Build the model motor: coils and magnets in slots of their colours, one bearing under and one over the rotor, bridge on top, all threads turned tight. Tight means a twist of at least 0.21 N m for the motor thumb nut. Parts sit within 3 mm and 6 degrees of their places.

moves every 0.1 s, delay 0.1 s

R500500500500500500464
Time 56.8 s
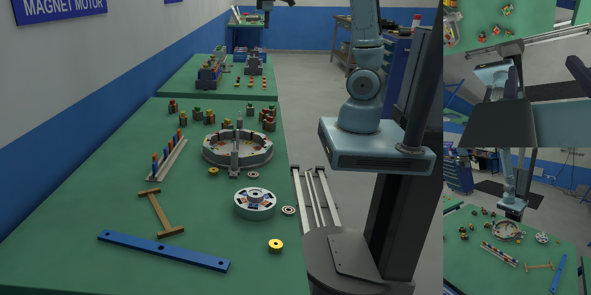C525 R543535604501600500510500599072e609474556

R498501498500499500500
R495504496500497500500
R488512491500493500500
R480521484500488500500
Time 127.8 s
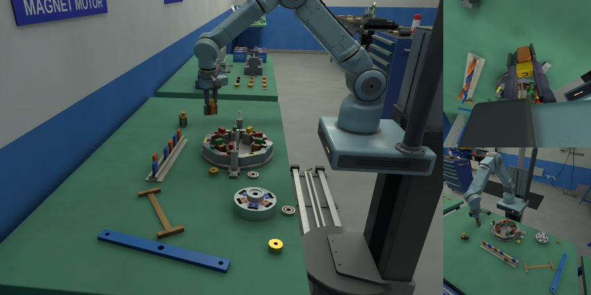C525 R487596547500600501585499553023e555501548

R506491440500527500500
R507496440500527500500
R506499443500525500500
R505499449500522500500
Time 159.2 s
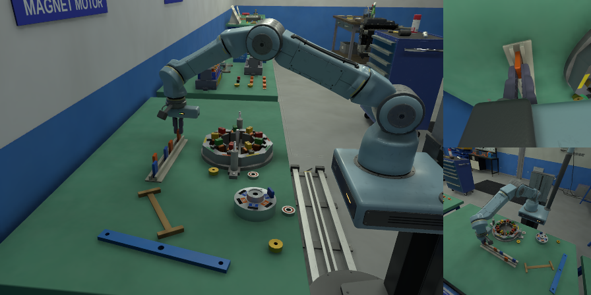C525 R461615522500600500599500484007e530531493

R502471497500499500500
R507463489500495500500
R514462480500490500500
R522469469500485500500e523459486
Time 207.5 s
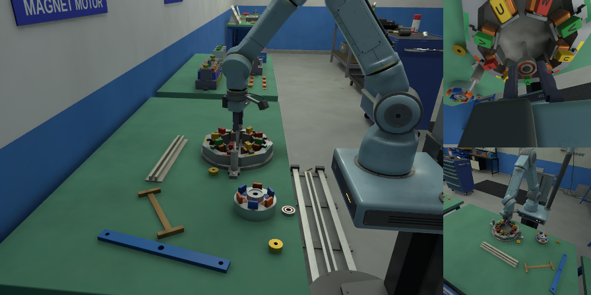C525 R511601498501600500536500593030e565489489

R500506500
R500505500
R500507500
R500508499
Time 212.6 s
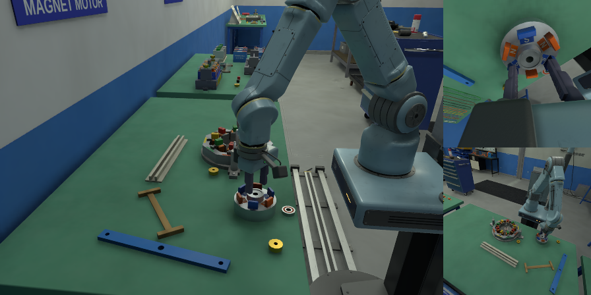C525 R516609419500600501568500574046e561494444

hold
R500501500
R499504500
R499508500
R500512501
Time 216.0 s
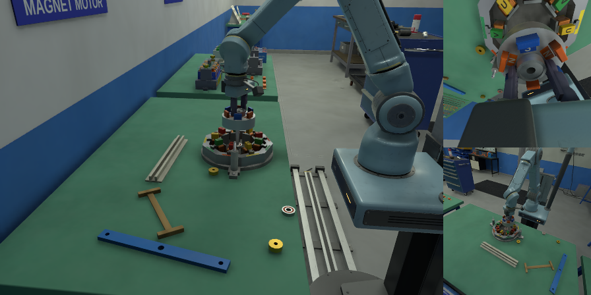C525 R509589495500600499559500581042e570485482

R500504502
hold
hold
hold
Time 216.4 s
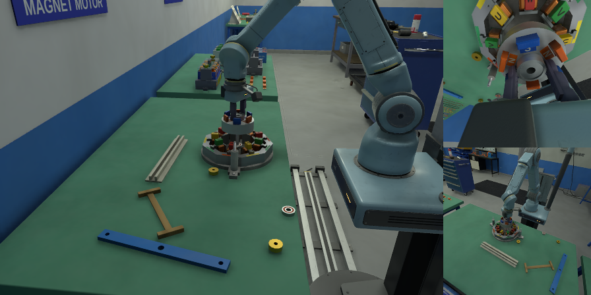C525 R509593497500600500558500581042e568486483

R501498500
R501499500
R501500500501500499500
R500502500
R500503500
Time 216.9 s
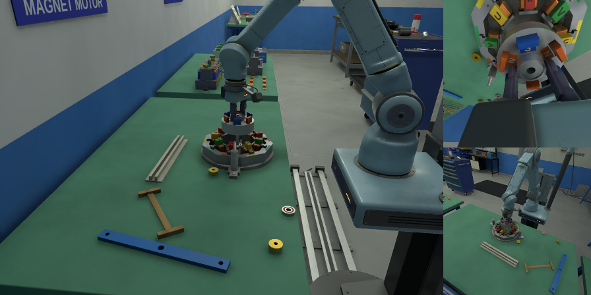C525 R509594497500600500558500581042e568487483

R500503500
R501502500
R501501500
hold
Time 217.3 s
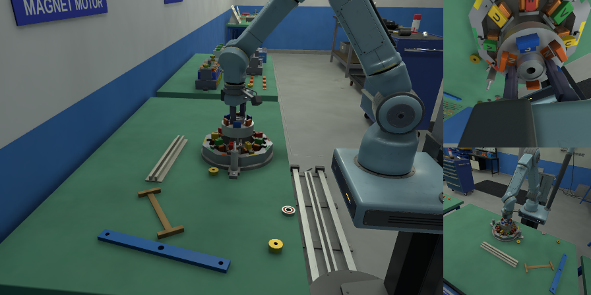C525 R509596497501600500558500581042e566488484

hold
hold
R500501500
R500505500
R501511500
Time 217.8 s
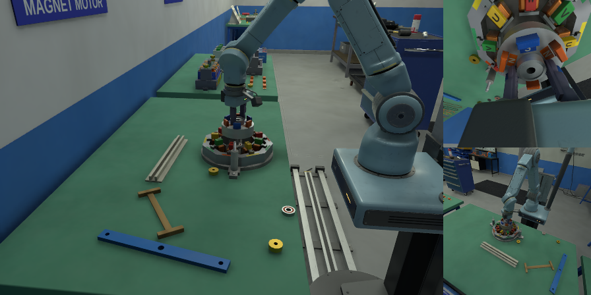C525 R509597497500600500558499581042e565488484

R501516500
R500517500
R500513500
R501508500
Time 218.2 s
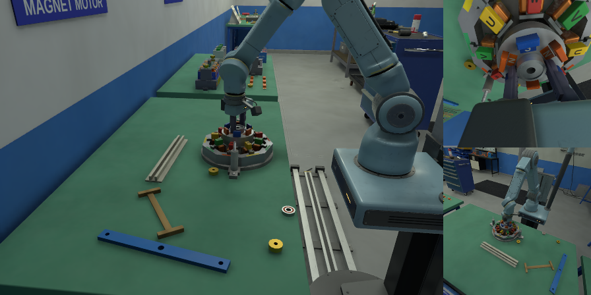C525 R509605497501600500558500581042e561491485

R501505500
R500503500
R500504500
R500505500
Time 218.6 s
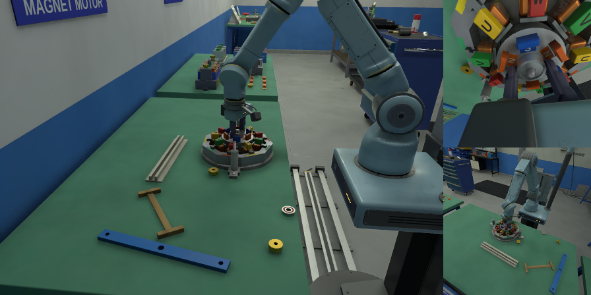C525 R509608497501600500558499581042e559493485

R501506500
R501506500
R500506501
hold
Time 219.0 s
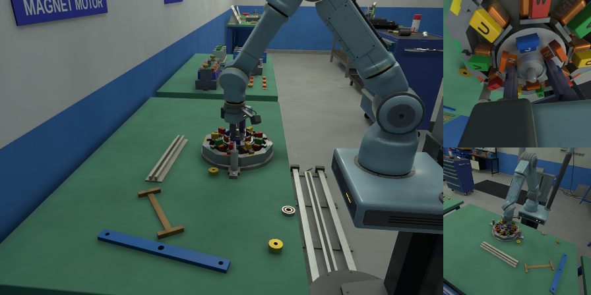C525 R509611497501600501558499581042e557494486

R500502500
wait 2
R500501500
R500503500500500500510
R500502500500500500506
hold
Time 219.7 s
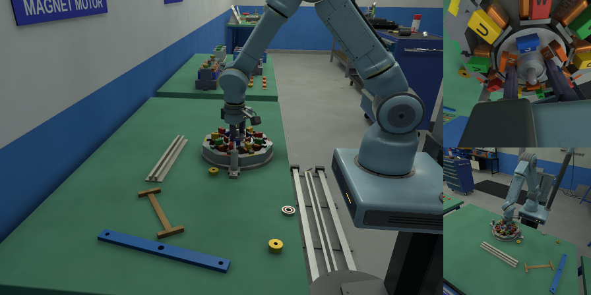C525 R509611497501600501558499581042e557494486

hold
hold
R500497500
R499491499
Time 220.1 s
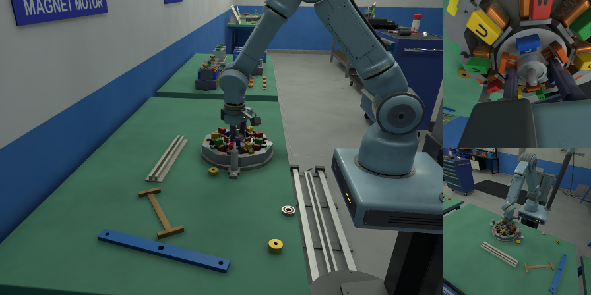C525 R509612497501600500558499581048e557495486

R500480497
R501471495500500500496
R505469487
R510472475e524483488
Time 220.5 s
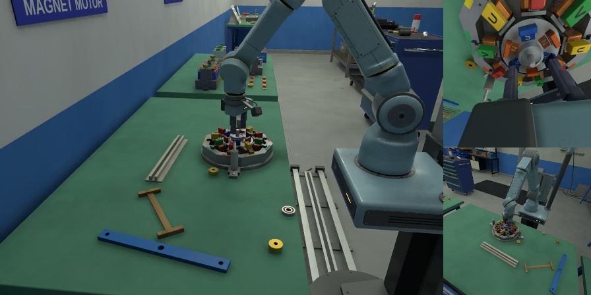C525 R509602496500600501558499581044e562491484

R515482461
R518492452500499500500
R520498445
R521499443500499500500
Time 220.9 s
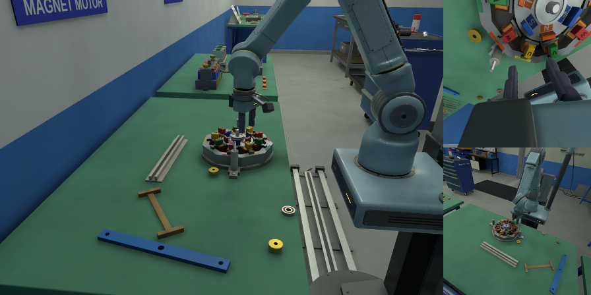C525 R516595477500600501558499582044e571484476

R520500444500499500500
R520502443499498500500
R521508442
R521516443500499500500
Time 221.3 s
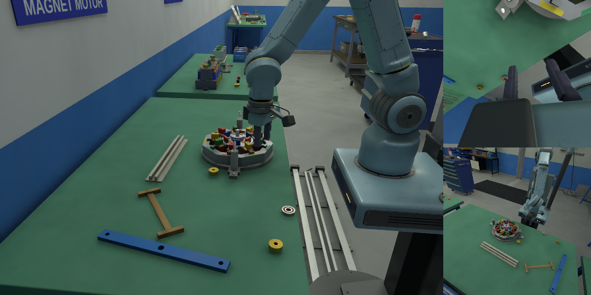C525 R525596452500600500556500583044e576481465

R519527444
R520534445500499499500
R518536450
R515533457499499500500
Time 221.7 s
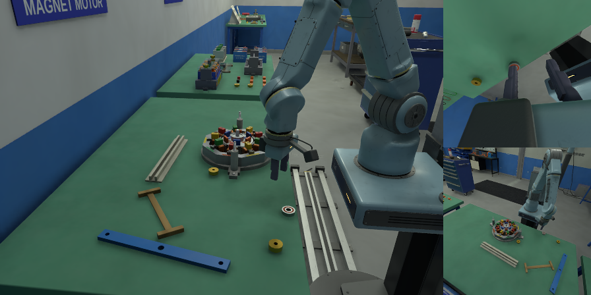C525 R533608427501600501555499584044e571486450

R511526470
R507518482500499500500
R503510492
R500504497
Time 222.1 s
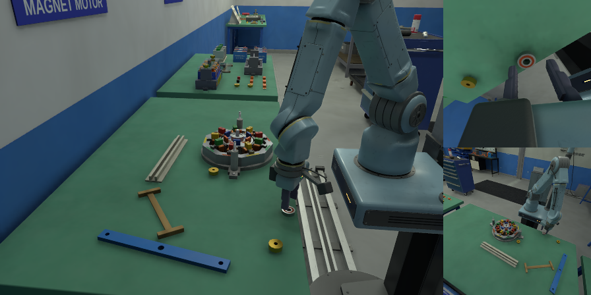C525 R538619415500600501554499584044e566493436

hold
R500501500
hold
hold
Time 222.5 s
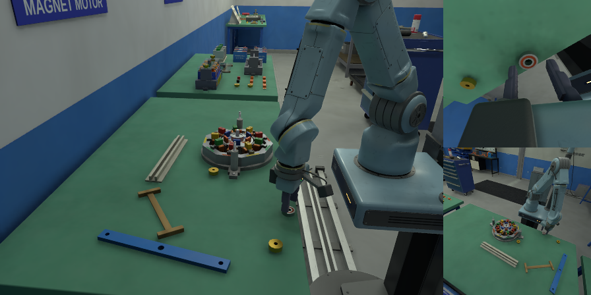C525 R538620415500600501554499584044e565494435

R500501500
R500503500
R500507501
R501509501
R501507501
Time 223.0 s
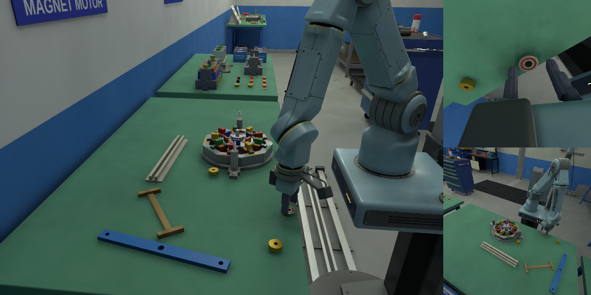C525 R538621415500600501554499584044e564495434

R501503501500500500460
R500501501500500500460
R500500501500500500460
R500500500500500500464
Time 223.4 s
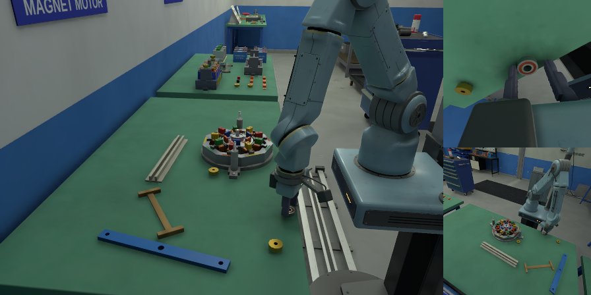C525 R538623415500600501554499584036e563496433

hold
hold
hold
R500497502
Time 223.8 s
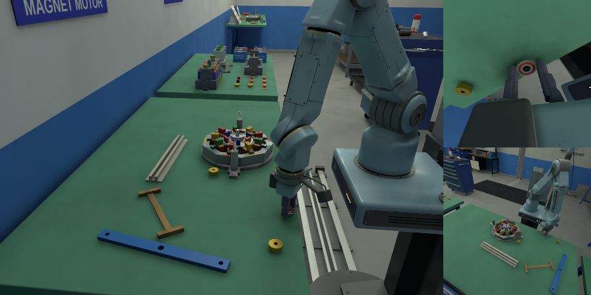C525 R538623415500600501554499584030e563496433

R499492505
R495481514
R491470525
R486461540
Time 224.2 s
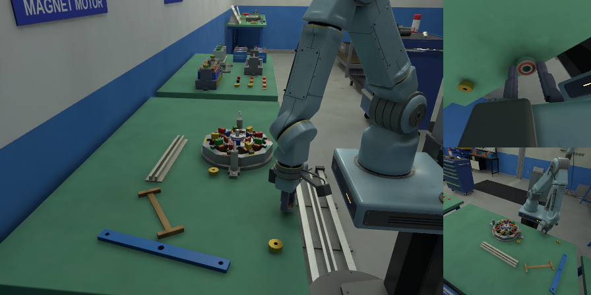C525 R537619418500600501554499584030e565493437

R482458550500501500500
R481463555
R480472557500501500500
R480485556500502500500
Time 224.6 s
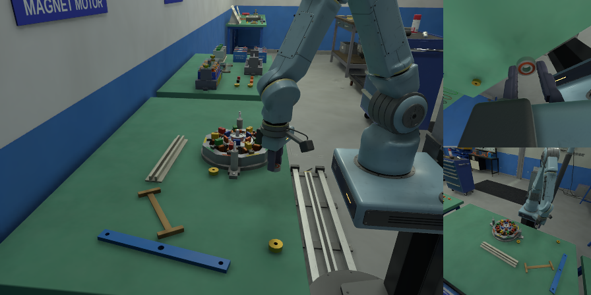C525 R530602439500600500555500584030e573483456

R480494556
R480499557
R479500557500501500500
R480500556500502500500
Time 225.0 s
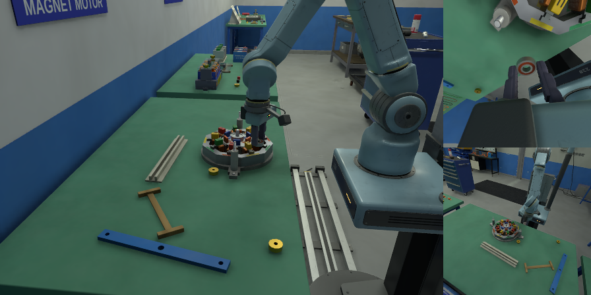C525 R521597465500600500556500583030e573483469

R480500556
R483500550e490508526
R485501543501501500500e491508524
R489503530e493507516
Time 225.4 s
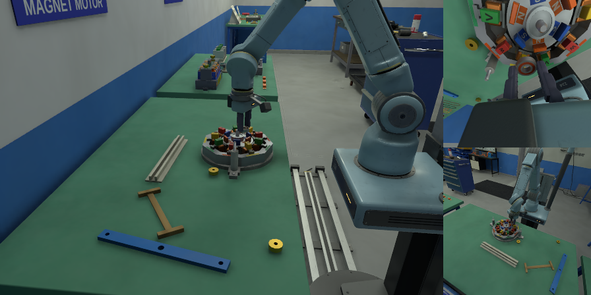C525 R514597486501600500557500582030e568486481

R493504518
R497505508
R499505503
hold
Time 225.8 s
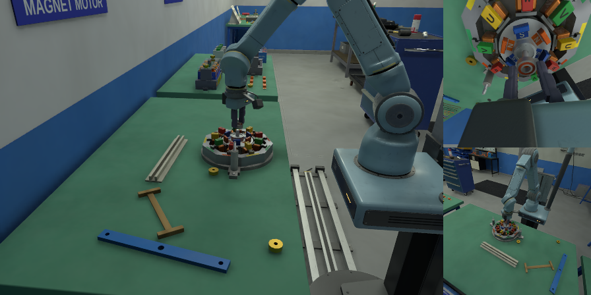C525 R510599498501600500558499581030e565489486

R500501500
hold
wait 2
R500501500
R500503500
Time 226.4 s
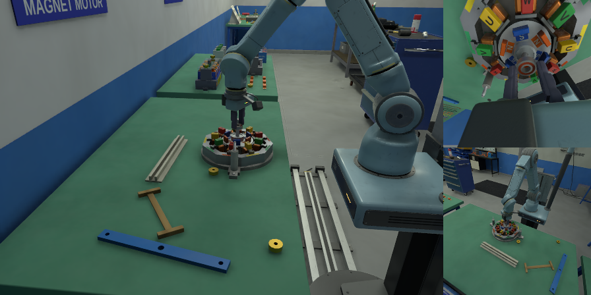C525 R510600498501600500558499581030e565489486

R500505500
R500505500
R500505500
R500506500
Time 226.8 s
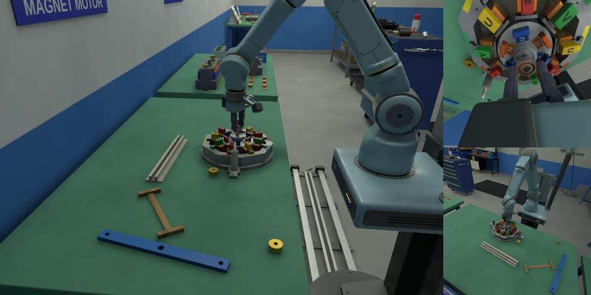C525 R510602498501600500558499581030e564490487

R500506500
R500508500
R500509500
R500509499
